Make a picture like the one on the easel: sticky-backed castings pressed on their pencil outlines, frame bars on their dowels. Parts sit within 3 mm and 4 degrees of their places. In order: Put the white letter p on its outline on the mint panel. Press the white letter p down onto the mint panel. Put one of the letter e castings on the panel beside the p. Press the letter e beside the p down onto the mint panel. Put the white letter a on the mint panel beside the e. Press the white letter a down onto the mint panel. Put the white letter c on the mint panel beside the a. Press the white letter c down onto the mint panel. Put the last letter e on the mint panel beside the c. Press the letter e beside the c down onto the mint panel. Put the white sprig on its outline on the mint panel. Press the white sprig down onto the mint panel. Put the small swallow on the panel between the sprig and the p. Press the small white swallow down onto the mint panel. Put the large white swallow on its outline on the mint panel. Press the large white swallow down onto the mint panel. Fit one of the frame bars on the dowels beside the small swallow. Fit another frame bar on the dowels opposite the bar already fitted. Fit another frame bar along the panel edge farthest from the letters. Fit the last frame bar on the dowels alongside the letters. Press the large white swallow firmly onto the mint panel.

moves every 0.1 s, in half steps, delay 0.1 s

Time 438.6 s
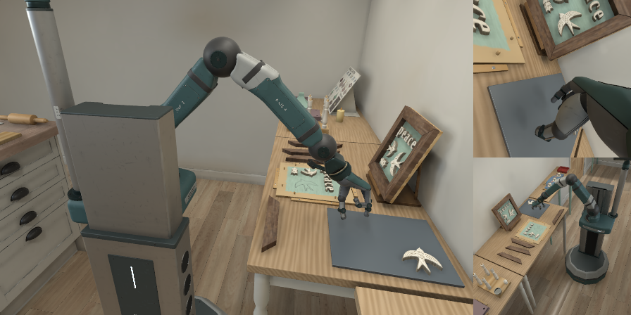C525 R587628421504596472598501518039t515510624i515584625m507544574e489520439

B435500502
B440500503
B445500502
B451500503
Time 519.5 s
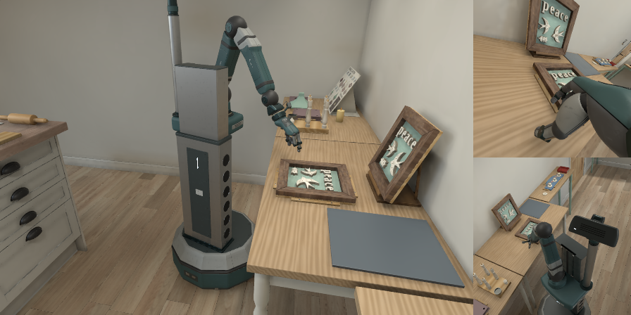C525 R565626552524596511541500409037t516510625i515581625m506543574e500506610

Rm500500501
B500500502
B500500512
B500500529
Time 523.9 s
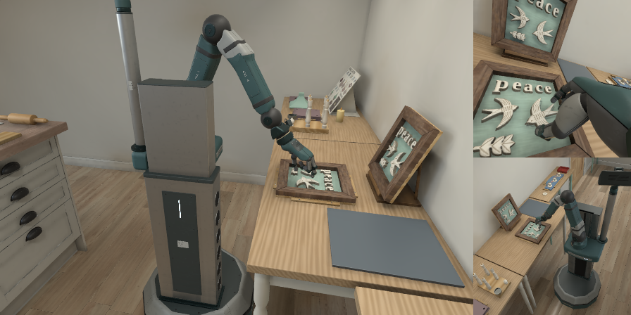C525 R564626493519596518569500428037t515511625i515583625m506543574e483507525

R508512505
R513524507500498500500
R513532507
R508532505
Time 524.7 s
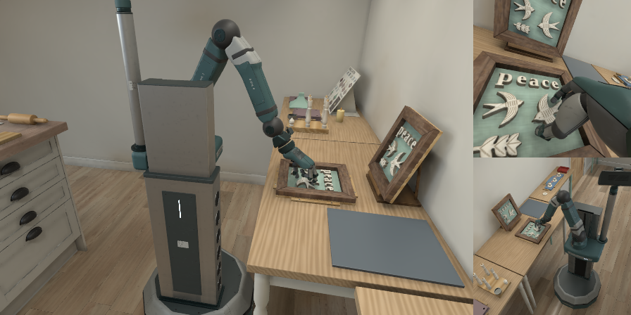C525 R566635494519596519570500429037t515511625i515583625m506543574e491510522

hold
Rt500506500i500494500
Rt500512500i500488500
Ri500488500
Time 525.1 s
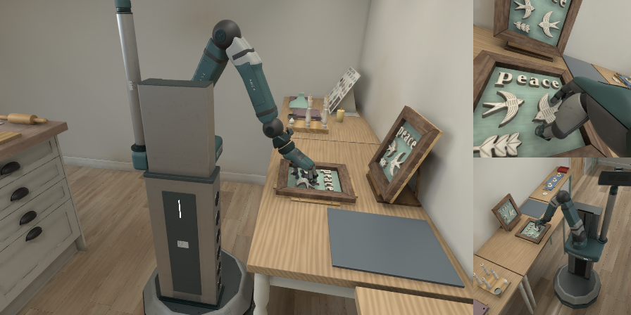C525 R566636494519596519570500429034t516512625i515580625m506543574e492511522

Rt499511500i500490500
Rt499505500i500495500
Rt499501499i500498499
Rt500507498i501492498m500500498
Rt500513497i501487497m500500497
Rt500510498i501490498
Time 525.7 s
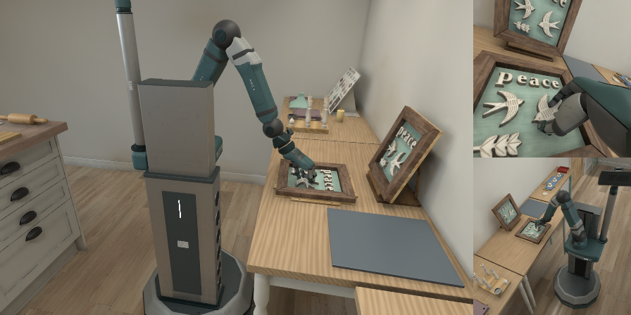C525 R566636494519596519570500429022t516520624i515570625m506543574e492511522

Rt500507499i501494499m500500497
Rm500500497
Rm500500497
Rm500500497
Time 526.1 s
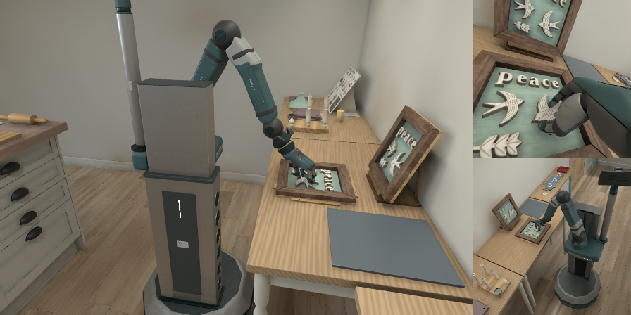C525 R566636494519596519570500429020t515521624i516569625m506543569e492511522

Rm500500497
R500498500t501506499m500500497
Rm500500497
R502496500
R500494500t501507499m500501498
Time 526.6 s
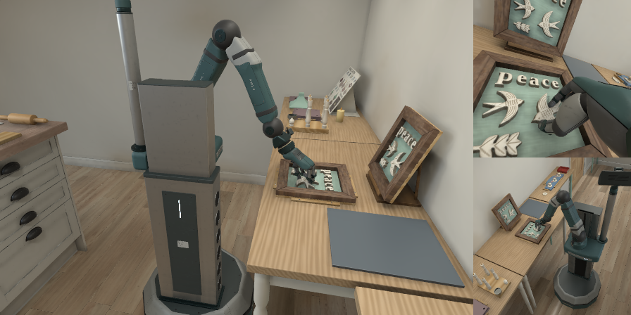C525 R566636494519596519570500429020t515521624i516569625m506543565e491510522

R496486498502502498500t500507499i500492499
R492480495502506498500i500493499
R494482496
hold
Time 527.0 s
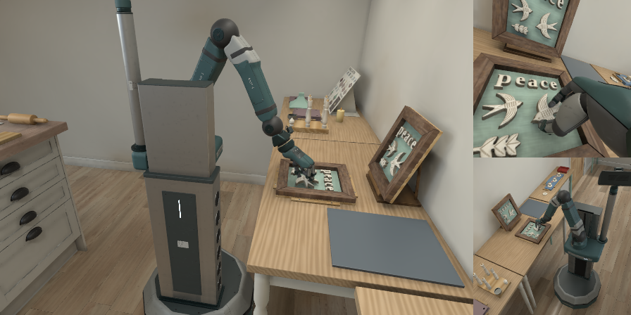C525 R565632493520596520569500427020t515521624i515568625m506544563e489509523

hold
hold
R500502496500500502500
R503504492
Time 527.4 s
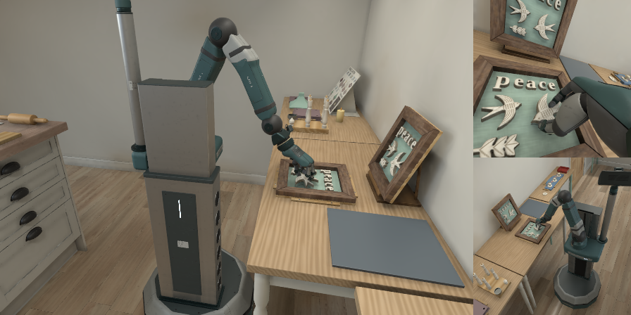C525 R565632493520596520569500427020t515521624i515568625m506544563e489509523

hold
R502502496
hold
hold
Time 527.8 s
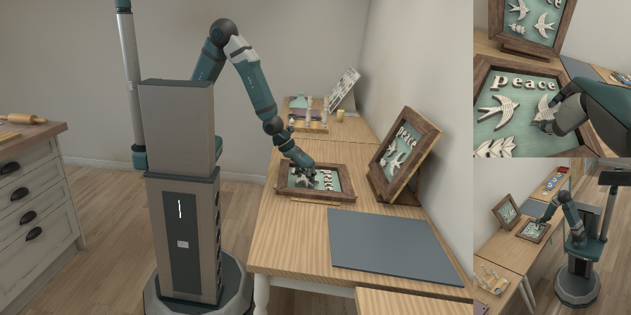C525 R565633492520596519568501427020t515521624i515568625m506544563e489509522

hold
R498504502500502500500
R496510502
R498512502
R500510500
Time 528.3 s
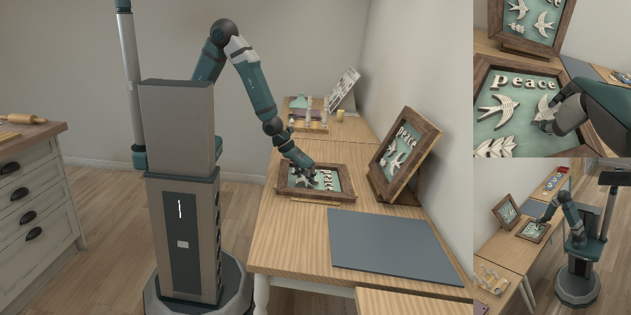C525 R565634492520596520568501427020t515521624i515568625m506544563e490510522

R500506500500500498500
R500506500
Rt500504499i501497499m500500503
R500504500t500499500i501503500m500499507
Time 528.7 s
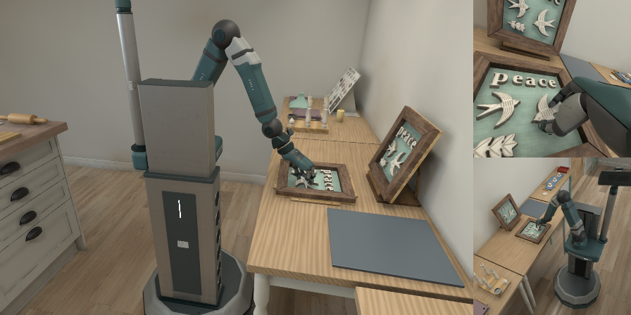C525 R565635492521596520568500427020t515521624i515568625m506544563e491510521

Rt500496500i500508500m500499509
Rt500496500i500508500
Rt500496500i500508500m500500505
Rt500496500
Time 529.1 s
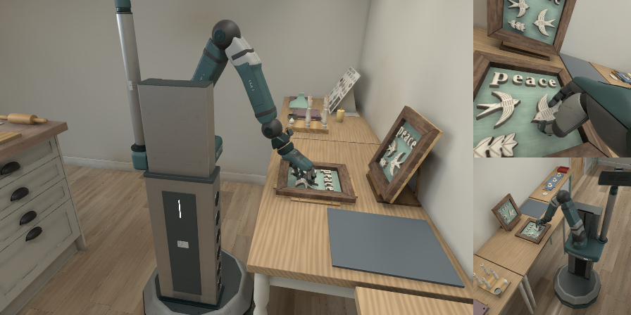C525 R565636492521596520568500427024t515519624i515574625m506543572e491511521

Ri500504500
Rt499497501
hold
R500496500t500500501
R500490500t500506499i500494500m500500499
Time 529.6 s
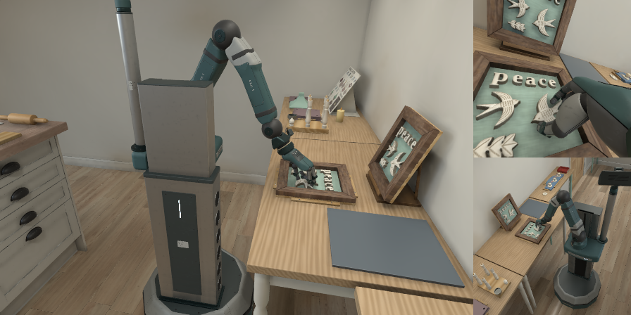C525 R565636492521596520568500427029t515517624i515579625m506543574e491511521

R502484498500500500500t501512498i501488499m500500497
R505482492500502500500t501515497i501485498
R518486475500504500500t500495500i500502500m500500501
R529494460500506500500
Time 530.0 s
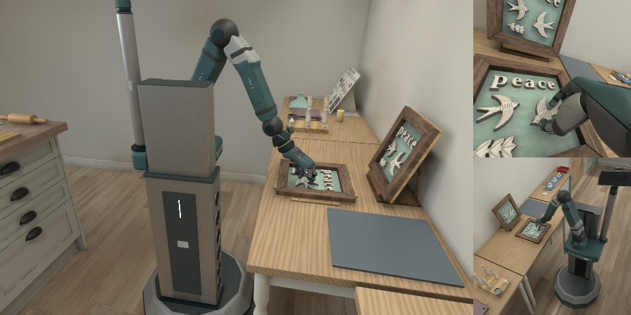C525 R565633492521596520568501426015t516526623i516569624m506543572e490510522

R527504464
R516510479
R505512492
R500512496
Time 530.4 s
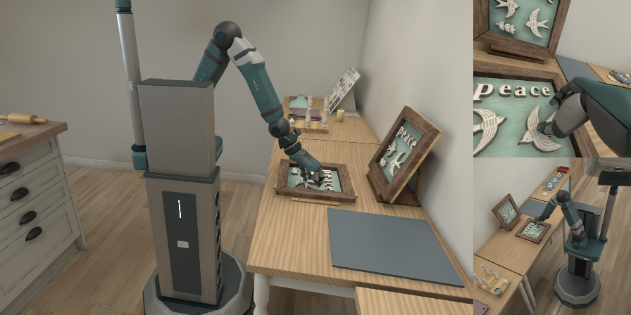C525 R570633486521596519566501425029t515516624i516576625m506543574e493512519

R498514498
Rt499502501
R498512500500500500500t499503501
hold
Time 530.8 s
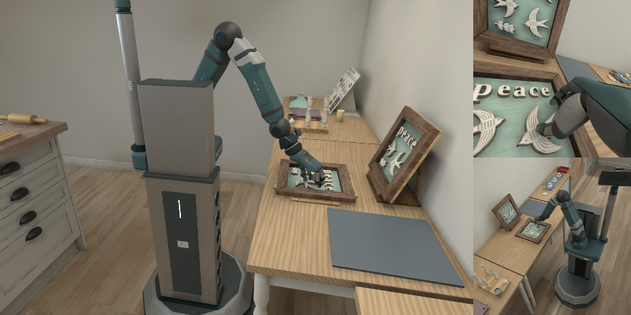C525 R570633485521596519566501424029t516515624i516576625m506543574e493512519

Rt499503501
R498510498
R498492498
R496468500t499503500
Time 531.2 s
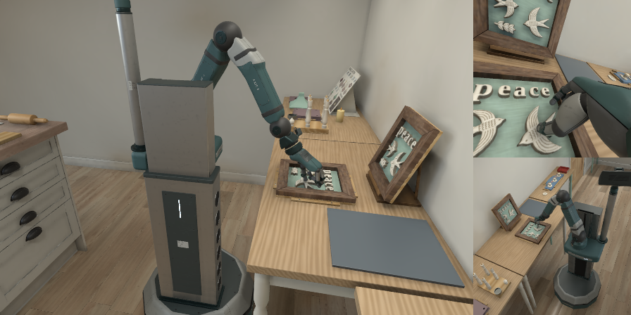C525 R570633486520596520566502424027t515517625i516576625m506543574e492512519

R490446503494494500500t500501499
R479432508490486505500t500494499i499505500
R467424517485476511500t500483499i499516500
R456418525481468515500i500515500
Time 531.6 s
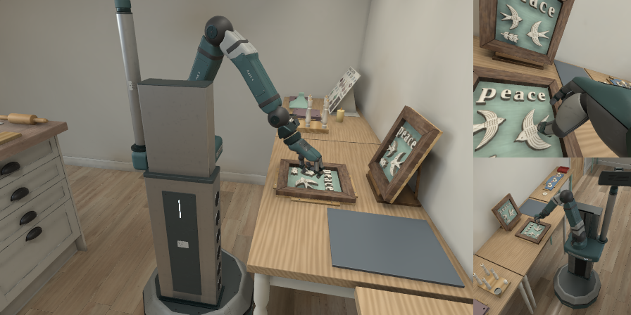C525 R567622486517597516570500429030t515516624i515579625m506543574e485508523

R448414530477462518500
R448418530477460518500
R460436525483468515500
R473458518489480509500
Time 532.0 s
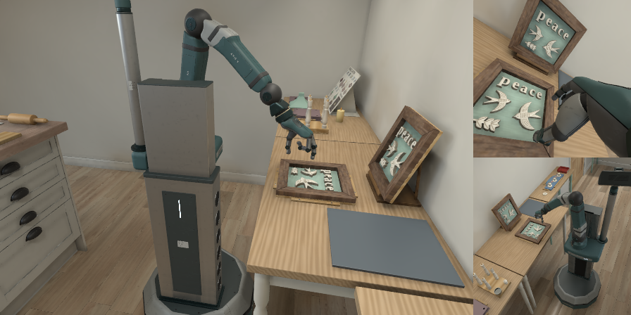C525 R556604492502600502587499451050t515502624i515592625m506543574e463502535

R487478509494490506500
R496490504498494504500
hold
hold
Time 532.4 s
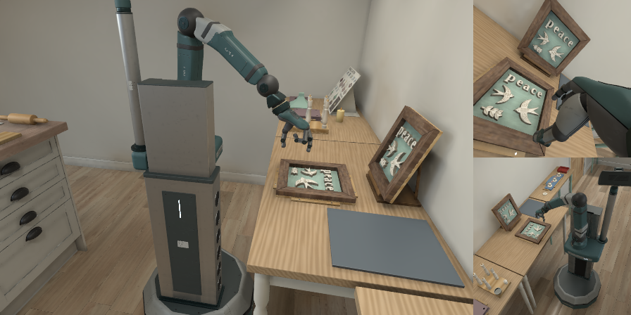C525 R554601493500600499590500456051t515502624i515592625m506543574e460501537

hold
hold
hold
hold
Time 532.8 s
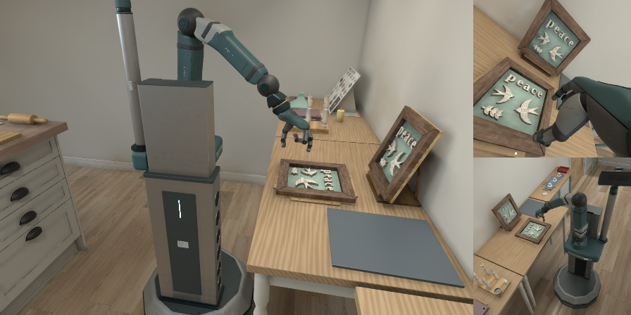C525 R554601493499600499590500456051t515502624i515592625m506543574e460501537

hold
hold
hold
hold
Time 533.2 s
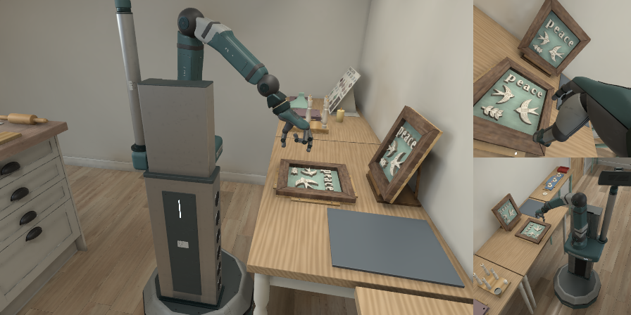C525 R554601493499600499590500456051t515502624i515592625m506543574e460501537

done
